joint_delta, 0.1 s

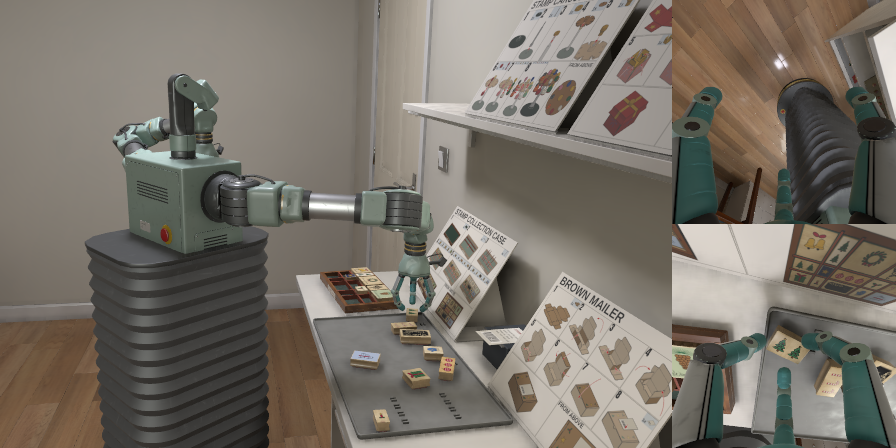R joints 92 58 -111 93 -114 84 -26, 495 -385 869, 0 0 -100, -80 -60 0, 47, tips 0 -31 147, 27 15 146, -27 16 146. L joints 111 73 -78 133 -115 138 -27, 303 330 1114, 0 0 -100, 76 -65 0, 142, tips 0 82 147, 71 -41 147, -71 -41 147. Torso joints 374. Base. Camera -796 -1339 1507, 69 68 -25, 70 -71 2

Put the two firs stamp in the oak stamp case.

R499500501499500501504499i500500500m500500500 B500500500
